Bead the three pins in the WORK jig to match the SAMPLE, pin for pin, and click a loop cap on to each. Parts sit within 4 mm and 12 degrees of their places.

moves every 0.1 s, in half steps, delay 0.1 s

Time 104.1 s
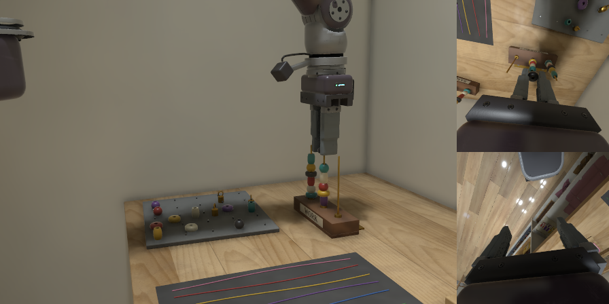C512 R444520282500600500548500588094e415400290 L543540429500600500473500596020e494437410

L496516499
L498510500500500500510
L498504500500500500509
hold
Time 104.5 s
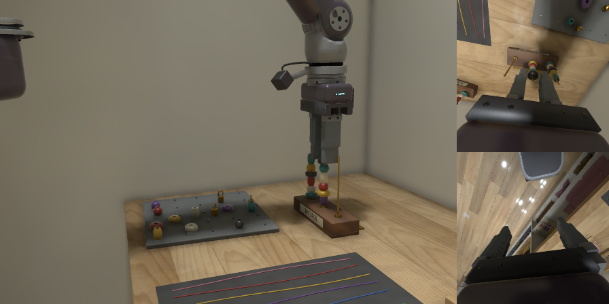C512 R445520282500600500548500588094e415400290 L543544429500600500473500596030e495440410

hold
L497498497
hold
hold
hold
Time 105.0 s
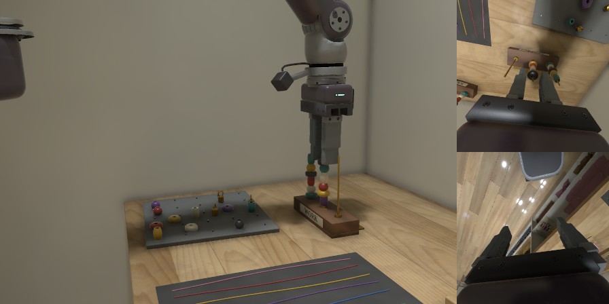C512 R444520282500600500548500588094e415400290 L543544428500600500473500596029e495440410

L476490496
L453486490
L428486490
L410494496500498500497
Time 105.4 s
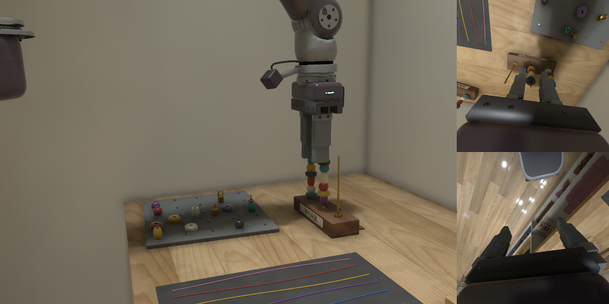C512 R445520282499600500548500588094e415400290 L537543427500600500473500596029e493436410

L400506504500484500500
L400520512500470500500
L403526517500464502500
L404528519500464502500
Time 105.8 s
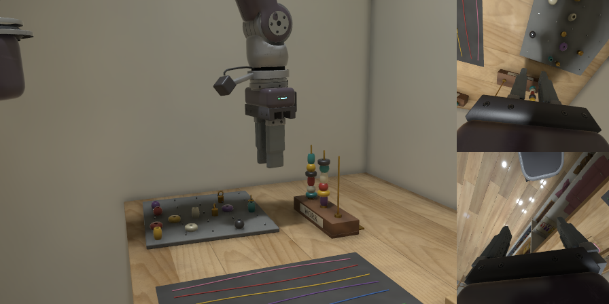C512 R444520282500600500548500588094e415400290 L517546429501600500460500592026e486428413

L404528519500464502500
L404528519500462500500
L404526519502462500500
L404528519502462500500
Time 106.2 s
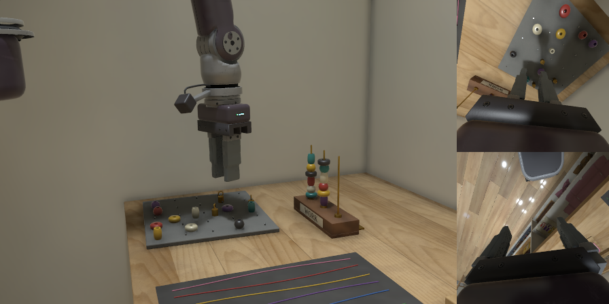C512 R444520282500600500548500588094e415400290 L497552433501600500437501577026e480428420

L405530517500464500500
L409528518500464500500
Re502500500 L415526518500464500500e450522535
Re504500501 L424524514500464500500e443524521
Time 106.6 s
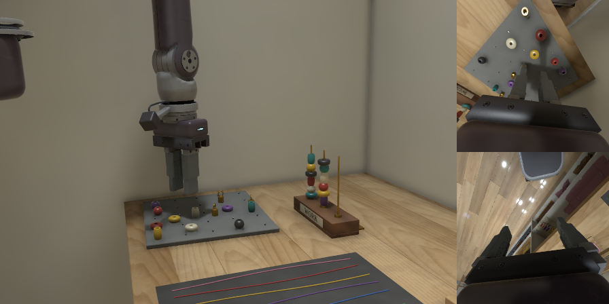C512 R444520282500600500548500588094e415400290 L478558437500600500418500557026e472431429

Re504500501 L440518508500462500500e452520511
Re504500501 L460512504500464500500e467514508
L479506503500478500500
hold
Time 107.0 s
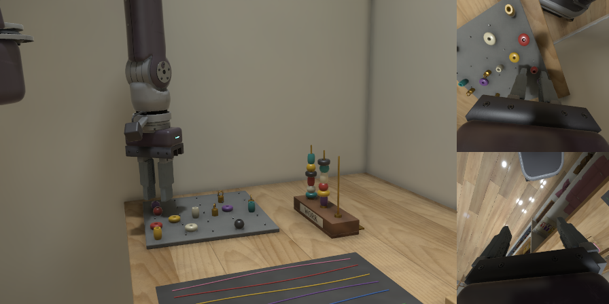C512 R444520282500600500548500588094e416400290 L467562439500600500406500534026e461436432

L498500500
hold
hold
hold
hold
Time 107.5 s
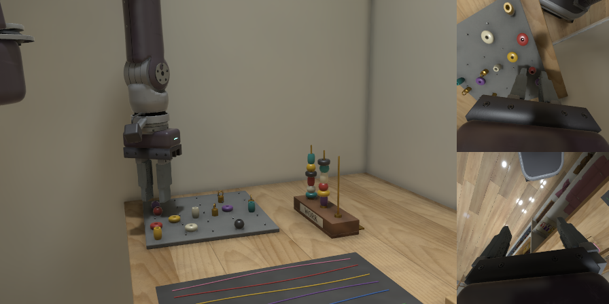C512 R444520282500600500548500588094e416400290 L466563439500600500406500533026e461436432

hold
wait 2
L500518498
L501534496
L501534496
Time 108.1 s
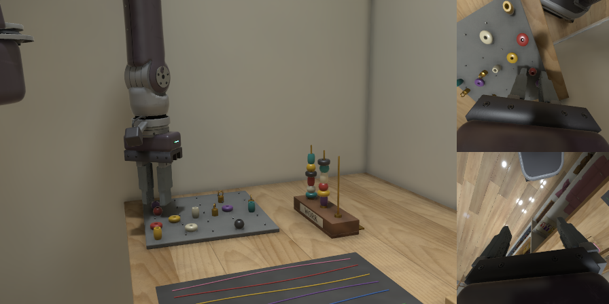C512 R444520282500600500548500588094e416400290 L467565439500600500406500534026e461437432

L499520498
L498508500
hold
hold
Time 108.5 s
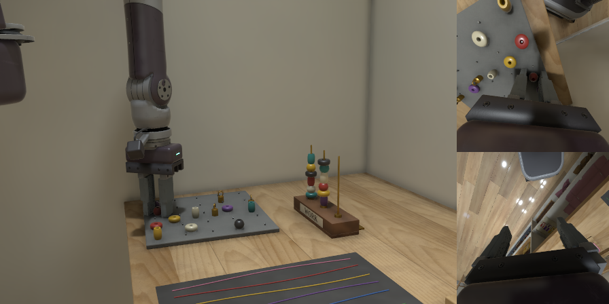C512 R444520282500600500548500588094e416400290 L467570439500600500406500534026e461443432

L498498500500500500487
hold
hold
hold
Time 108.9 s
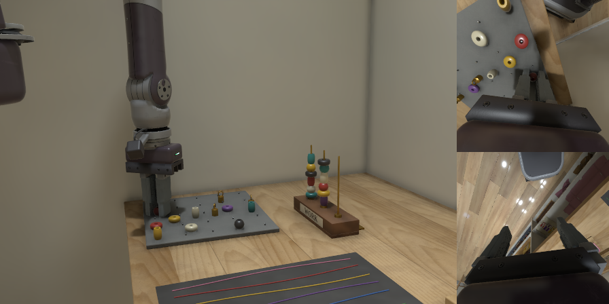C512 R444520282500600500548500588094e416400290 L467569439500600500406500534017e461443432

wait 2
L500480498
L505460497500502500500
Re498500500 L520440493500512500500e518442494
L538430489500522500500
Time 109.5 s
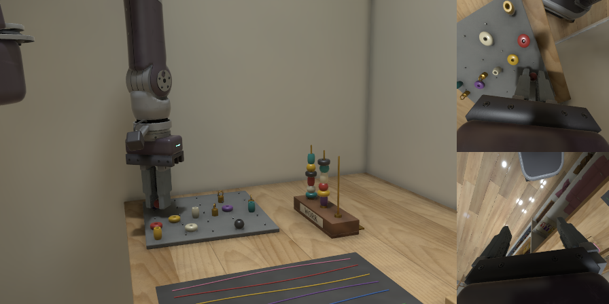C512 R444520282500600500548500588094e416400290 L468564439500600500406500535017e461439431

L563434481500528500500
L582446475500530500500
L594456472500530500500
L598462471498528500500
